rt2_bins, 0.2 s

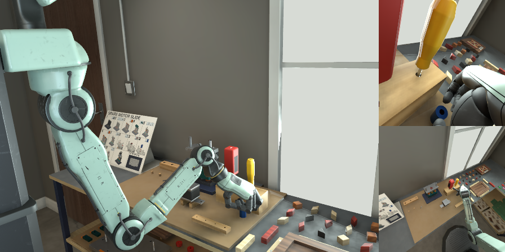R 603 -139 37, 16 8 -98, 45 -89 0, 19, tips 22 30 128, 23 84 130, 8 52 90, -14 48 80. Base. Camera -233 -786 641, 66 71 -26, 72 -69 -6

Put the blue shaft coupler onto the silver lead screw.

0 128 128 122 128 128 128 212 128 128 128 128 128 128 128 128 128 128 128 128 128 128 128
